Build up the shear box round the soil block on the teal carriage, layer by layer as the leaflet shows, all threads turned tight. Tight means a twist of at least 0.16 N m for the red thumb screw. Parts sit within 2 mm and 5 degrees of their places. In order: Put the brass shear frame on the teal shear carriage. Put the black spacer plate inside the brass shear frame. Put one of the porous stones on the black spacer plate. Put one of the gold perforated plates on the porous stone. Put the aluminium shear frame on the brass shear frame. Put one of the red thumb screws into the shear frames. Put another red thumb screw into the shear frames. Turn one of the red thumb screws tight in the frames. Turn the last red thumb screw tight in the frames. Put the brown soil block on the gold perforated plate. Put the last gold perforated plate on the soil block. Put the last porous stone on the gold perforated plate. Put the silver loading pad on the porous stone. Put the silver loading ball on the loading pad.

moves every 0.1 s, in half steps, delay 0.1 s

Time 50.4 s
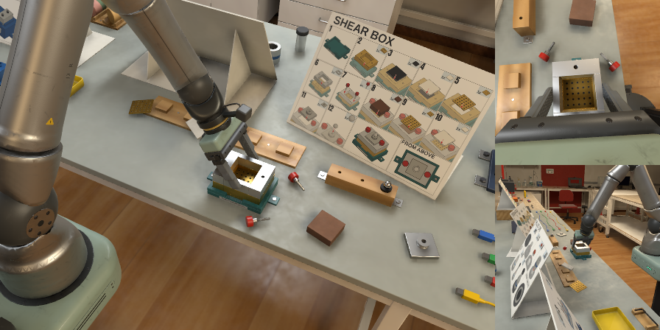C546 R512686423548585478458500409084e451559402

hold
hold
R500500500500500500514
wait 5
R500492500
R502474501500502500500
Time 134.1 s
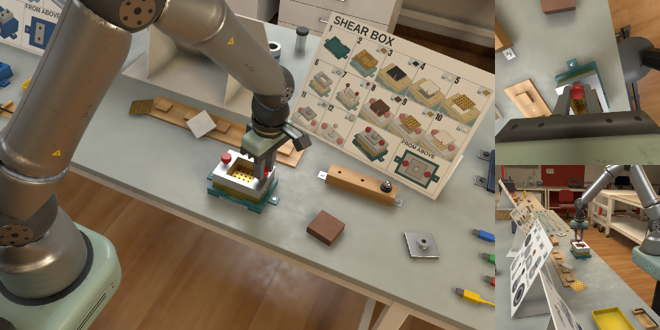C546 R521681419500600500426500432022e471560378

R500500500500600500500
R500500500500600500500
R500500500498600499500
R500500500498600499500
R500500500500600500500
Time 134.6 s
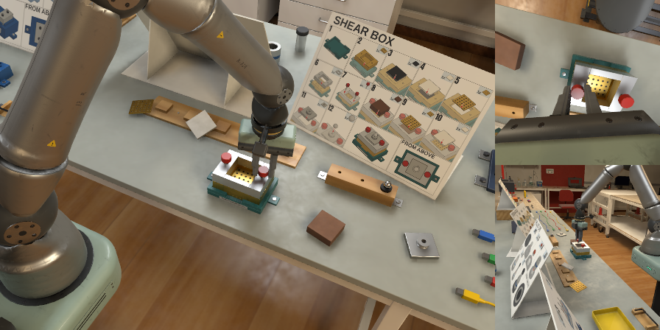C546 R521681419500600500403500523022e467559384

R500500500500600500500
R500500500500600500500
R500500500500602500500
R500500500500602500500
R500500500500600500500
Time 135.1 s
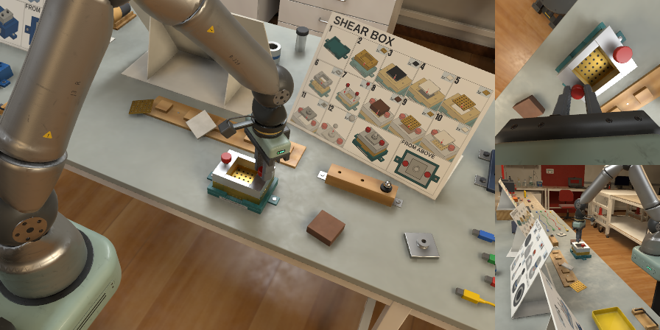C546 R521681419500600500465500594022e463559391

R500500500500600500500
R501500498500600500500
R501500498500600500500
R501500498500598500500
R501500498500582500500
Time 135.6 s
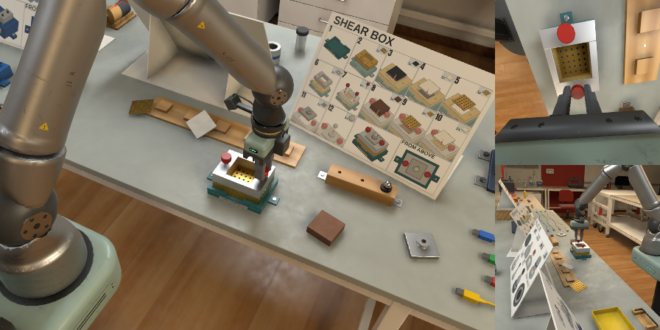C546 R521681419500600500558500582022e459561398

R501500498500568500500
R501500498500560500500
R501500498499560502500
R501500498499562502500
R501500498498562499500
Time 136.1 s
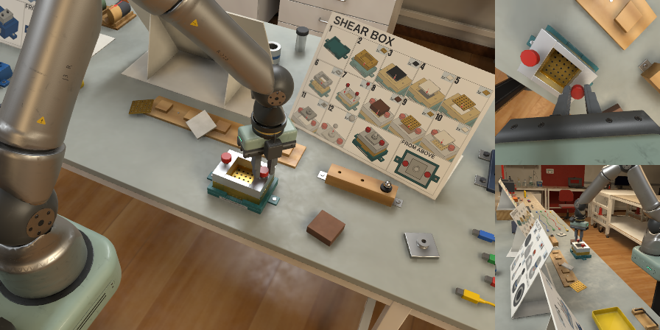C546 R521681419500600501596500527022e456562403

R500500500498560499500
R499500502500560500500
R500500500500560500500
R500500500500562500500
R500500500500562500500
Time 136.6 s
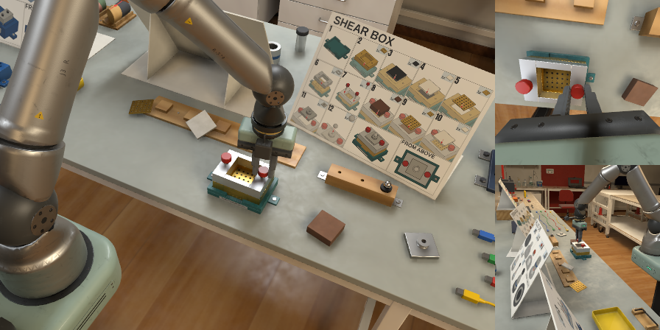C546 R521681419500600500595500470023e453564409

R500500500500562500500
R500500500500562500500
R500500500498560499500
R500500500498560499500e485518528
R500500500500562500500
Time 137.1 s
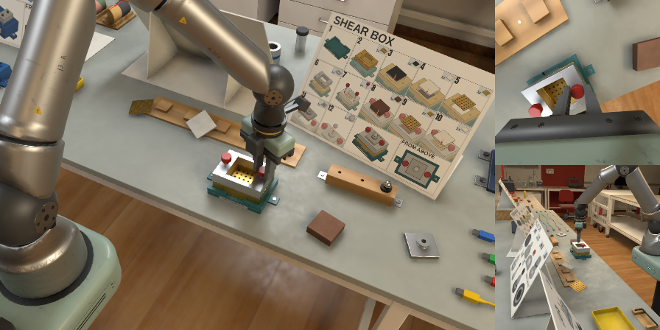C546 R521681419500600500563500422023e450567415

R500500500500562500500
R500502500500556500500
R500502500500534500500
R500502500500512500500
hold
